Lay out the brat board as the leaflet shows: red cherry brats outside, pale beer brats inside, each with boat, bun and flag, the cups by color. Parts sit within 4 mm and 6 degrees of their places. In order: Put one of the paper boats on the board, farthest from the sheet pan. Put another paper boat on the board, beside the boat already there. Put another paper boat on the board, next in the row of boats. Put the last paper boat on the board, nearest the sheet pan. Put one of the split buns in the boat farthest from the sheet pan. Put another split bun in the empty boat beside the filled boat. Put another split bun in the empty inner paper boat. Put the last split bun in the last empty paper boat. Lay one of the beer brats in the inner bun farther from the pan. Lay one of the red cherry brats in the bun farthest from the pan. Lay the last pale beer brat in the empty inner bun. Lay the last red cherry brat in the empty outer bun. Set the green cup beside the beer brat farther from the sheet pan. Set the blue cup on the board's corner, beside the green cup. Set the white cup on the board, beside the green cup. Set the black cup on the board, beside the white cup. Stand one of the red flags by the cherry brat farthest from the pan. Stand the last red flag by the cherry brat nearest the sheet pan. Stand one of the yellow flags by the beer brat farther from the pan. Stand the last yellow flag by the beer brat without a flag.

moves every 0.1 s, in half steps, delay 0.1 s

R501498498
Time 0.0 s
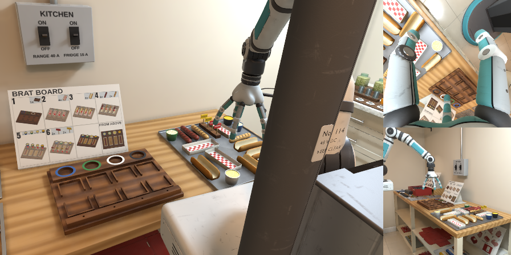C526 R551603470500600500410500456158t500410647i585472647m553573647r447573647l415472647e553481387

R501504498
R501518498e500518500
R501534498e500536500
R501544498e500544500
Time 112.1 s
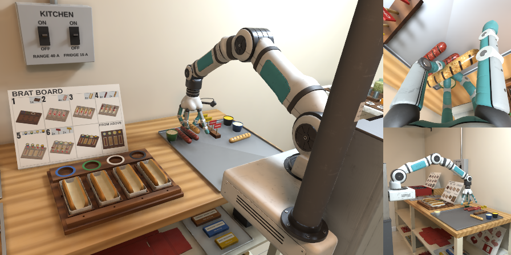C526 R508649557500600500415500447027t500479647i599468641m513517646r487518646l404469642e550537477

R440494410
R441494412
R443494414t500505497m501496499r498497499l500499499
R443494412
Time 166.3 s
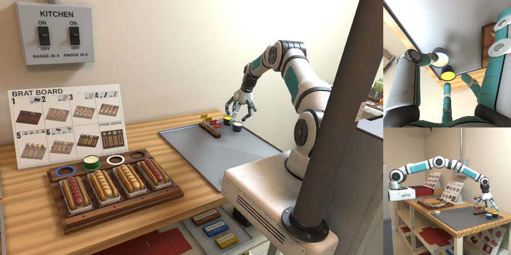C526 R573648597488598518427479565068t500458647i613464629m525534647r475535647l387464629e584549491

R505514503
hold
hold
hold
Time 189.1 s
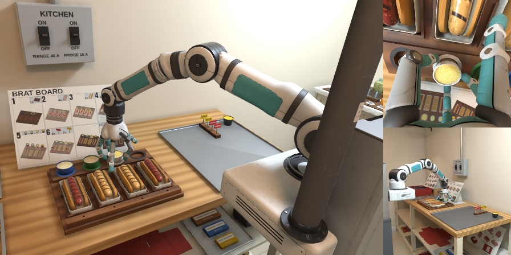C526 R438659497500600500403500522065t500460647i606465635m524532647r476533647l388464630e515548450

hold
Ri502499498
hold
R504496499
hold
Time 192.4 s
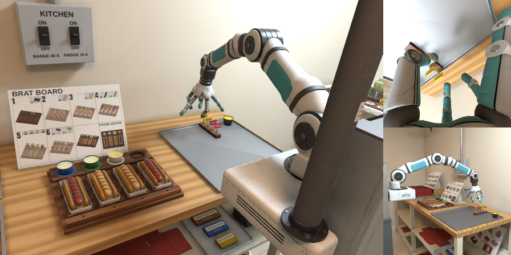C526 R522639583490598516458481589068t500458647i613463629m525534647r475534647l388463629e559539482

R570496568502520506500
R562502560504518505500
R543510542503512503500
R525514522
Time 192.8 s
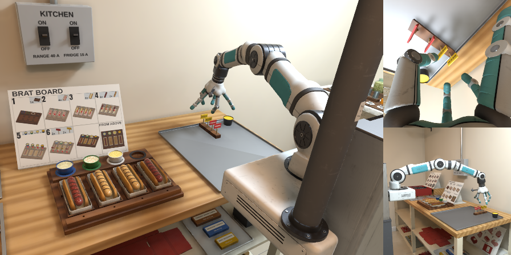C526 R537639598488598518472479594068t500458647i613463629m525534647r475534647l388463629e567551489

R510508508
hold
hold
hold
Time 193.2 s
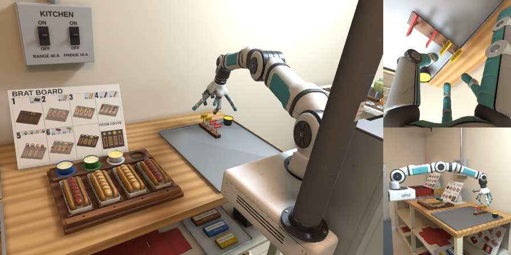C526 R538641600488597519472479594068t500458647i613463629m525534647r475534647l388463629e568556491

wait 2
R499498496
hold
R499498496
hold
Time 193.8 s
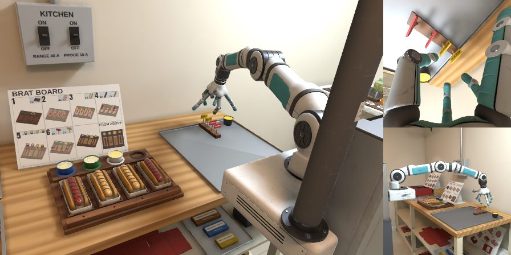C526 R538641600488597519472478594068t500458647i613463629m525534647r475534647l388463629e568556491

hold
hold
B500496500
B500484500
R504500499501502502500 B500468500
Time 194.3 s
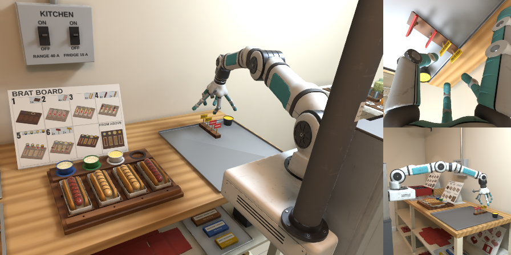C526 R539640601489597519472478594068t500458647i613463629m525534647r475534647l388463629e570556492

B500455500
B500449500
B500450500
B500458500
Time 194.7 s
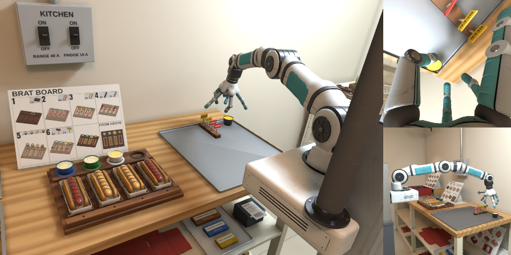C526 R557641611488597519473478594068t500458647i613463629m525534647r475534647l388463629e584556501

B500471500
R496496493 B500487500
hold
hold
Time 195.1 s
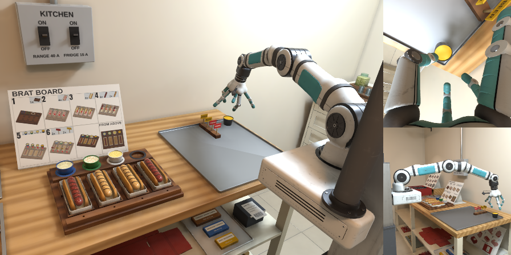C526 R565641616488597519473478594068t500458647i613463629m525534647r475534647l388463629e594555507

hold
hold
hold
hold
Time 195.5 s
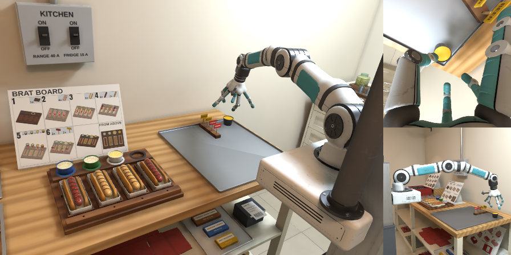C526 R565641616488597519473478594068t500458647i613463629m525534647r475534647l388463629e594555507

hold
R501508496
R501522496
R501538496
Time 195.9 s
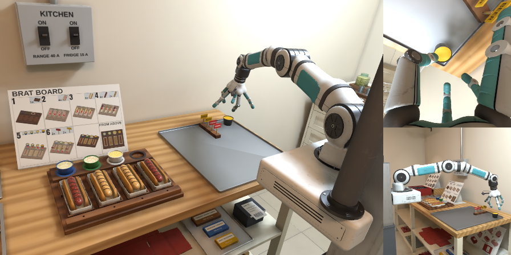C526 R565642616488597519473478594068t500458647i613463629m525534647r475534647l388463629e595555507

R499550498
R499556496
R499556496
R501544496
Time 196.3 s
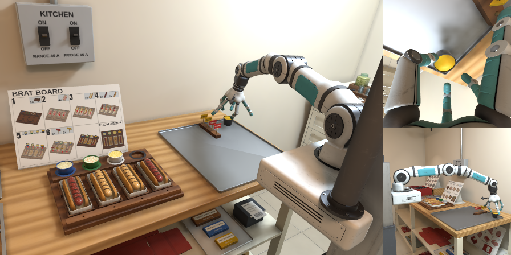C526 R564654616488597519473478594068t500458647i613463629m525534647r475534647l388463629e594562509

R501534498
R501524498
R501520498
R501508498
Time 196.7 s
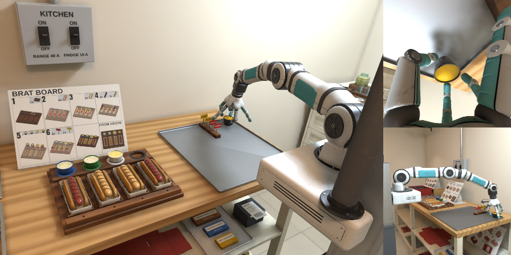C526 R564662616488597519473478594068t500458647i613463629m525534647r475534647l388463629e594568509

hold
hold
Rt500502500m499498500r501499500
Rt500506500m497495500r503496500
Rt500509500m495493500r505493500
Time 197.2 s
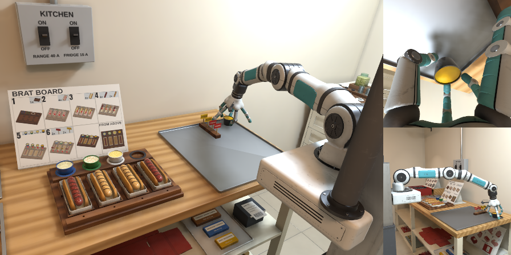C526 R564662616488597519473478594068t500458647i613463629m525534647r475534647l388463629e594569509

Rt500510500m493491500r506491500
Rt500511500m493491500r507491500
Rt500502499m499498499r500500499
Rt500505497i497501503m497496497r502498498l504501504
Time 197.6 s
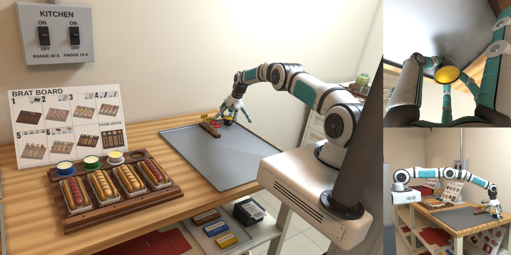C526 R564662616488597519473478594052t500467648i613463629m520528648r480527648l388463629e594569509

Ri494502506l506502505
Rt500508497i492502507m495493497r504494498l506502505
Ri493502506l506502505
Ri495502504l506502505
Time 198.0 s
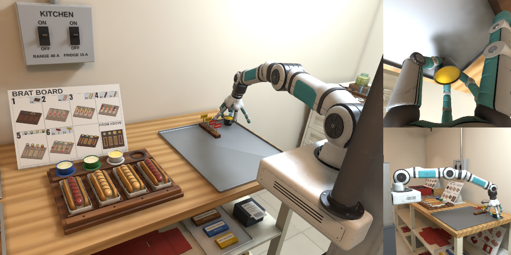C526 R564663616488597519473478594052t500467647i608465634m520528647r480528647l393465634e594569509

Rl506502504
Ri498501502m496494498l506502504
R501496498i497501502r504496498l505502504
R501482498i498501501l506502504
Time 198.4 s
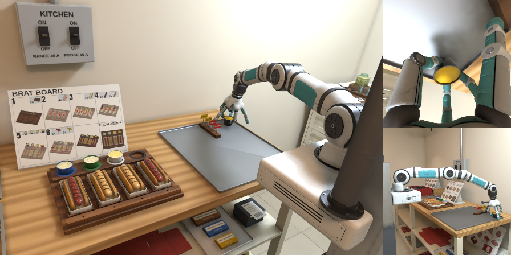C526 R564663616488597519473478594051t500467647i603467638m520528647r480527647l400467639e594569509

R501464498i499500500l504501502
R501444498499498498500l500500499
R498426494499496498500l501500500
R488412485500492500500l502501501
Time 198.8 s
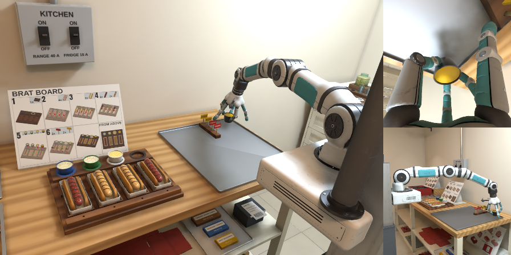C526 R565656616488597519473478594051t500467647i597468642m520528647r480527646l405469642e594564509

R473408470500490500500
R452432447500490500500
R433464429500490500500
R425490421499490498500
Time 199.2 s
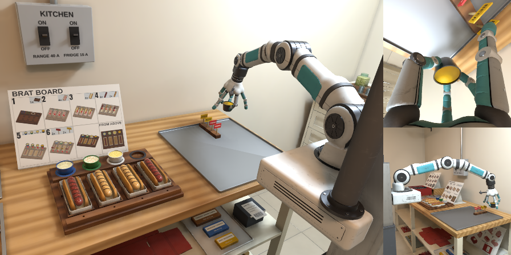C526 R558639610487597519467478592051t500467647i597468642m520528647r480527646l406470643e592546504

R423502421498490499500
R425508421498490501500
R425508421500490500500
R425506421500490500500
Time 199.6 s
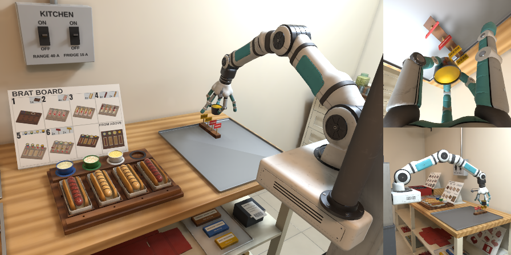C526 R541639593486598517460479589051t500467647i597468642m520528647r480527646l406470643e585534496

R425506421498490501500
R425506421498490501500
R427506420500488500500
R427506420500488500500
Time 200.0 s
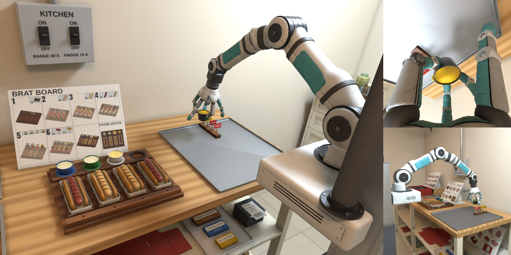C526 R524641575485598516453479586051t500467647i597468642m520528647r480527646l406470643e577528489

R427506420498490501500
R425506423499490502500
R425506423501490502500
R425508421500490500500
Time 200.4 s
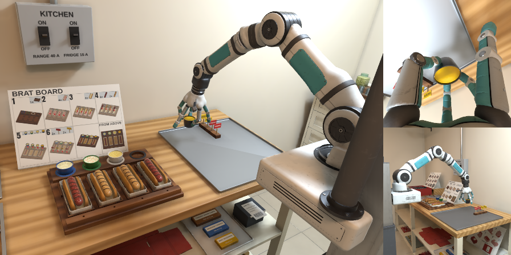C526 R507643558484598515446479581051t500467647i597468642m520528647r480527646l406470643e569525481

R427508420500490500500
R427508422498490501500
R427506422499490502500
R427506422501488502500
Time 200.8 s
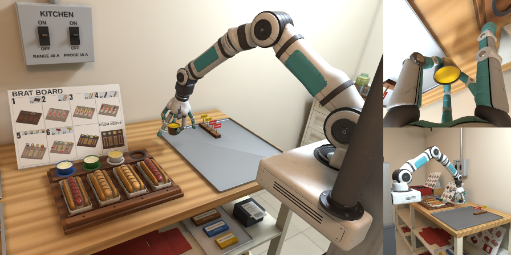C526 R490645541483598513440479577051t500467647i597468642m520528647r480527646l406470643e561525474

R427504422500488500500
R425506423500490500500
R427508422501490502500m497493498r503495499
R430512426501490502500
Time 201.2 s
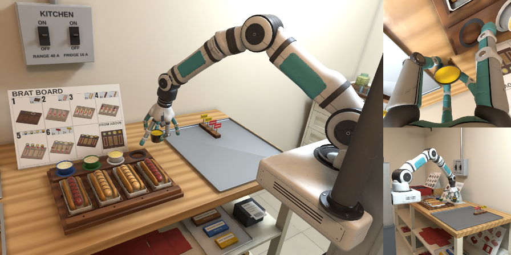C526 R473647524482598512434479572051t500467647i597468642m520528647r480527646l406470643e553528467

R439514436499492502500
R459518455498494501500
R479518475
R492510488501498502500
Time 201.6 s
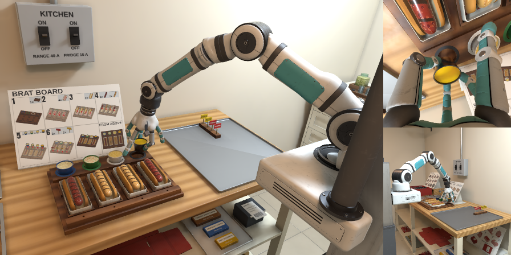C526 R459651510481598511430479568051t500467647i597468642m521527647r480527647l406470643e546533462

hold
hold
hold
hold
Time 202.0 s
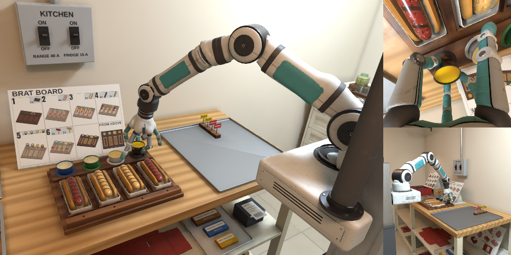C526 R458653509481597511429478567051t500467647i597468642m521527647r480527647l406470643e545534461

hold
R504498501
R507496502
Rm495494498
hold
R502498499
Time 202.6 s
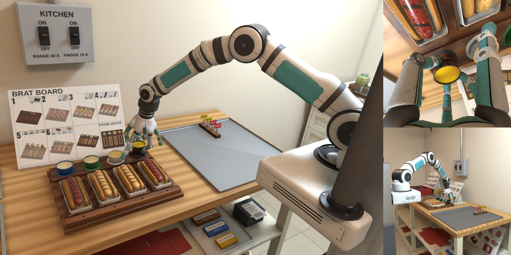C526 R458653509481597511429478567051t500467647i597468642m521527647r480527647l406470643e545534461

hold
R502502499
R500508500
R498516501500502500500
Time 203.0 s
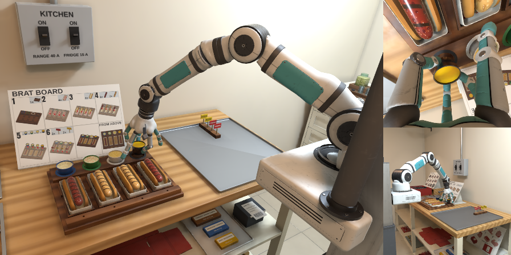C526 R458654509481597511429478567051t500467647i597468642m520527647r480527647l406470643e544535461

R500518500
R502516499
R502514499501500502500
R502508499t500504499i503499498m498497499r502498499
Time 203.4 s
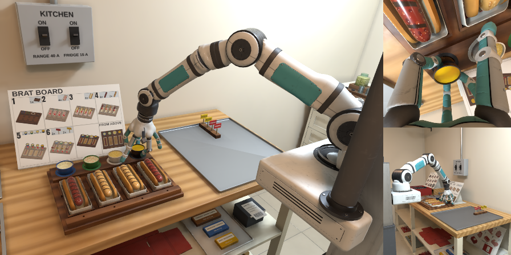C526 R458658509481598511430479568051t500467647i597468642m520527647r480527647l406470643e543538462

Rt500501500i501500500m500499500r500499500
R504498499t500499500m500501500r500501500
Rt500499500m500501500r499501500
Rt500498500m501501500
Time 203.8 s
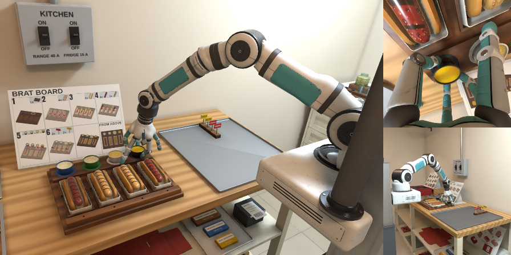C526 R458659509480597511430478568053t500466647i597468642m521528648r479528647l406470643e543538462

Rr499501499l499500499
Rt500493500i502499498m503503499r497503499l497499498
Rt500491500i509497494m503504499r497504500l489496493
Rt500491500i510497492m502503499l489496493
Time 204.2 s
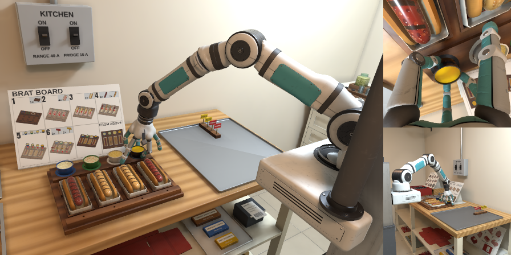C526 R458659509480597511430478568057t500465646i598468641m522530647r478529647l406469642e543538462

Rt500493500i511496491r499502500l489496492
Rt500494501i508497493l491497493
Ri506498495l493498494
Rl495499496
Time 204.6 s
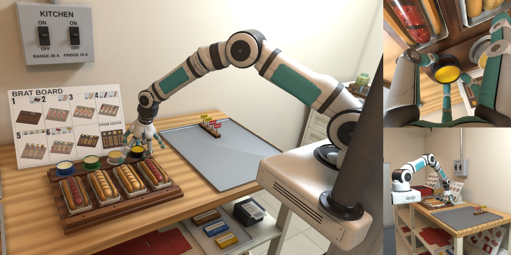C526 R458659509480597511430478568066t500458646i609464632m524533646r476533647l393465634e543538462

Rt500497501
hold
R502494499t500495501m501501500r499502500
R502480499t500495502
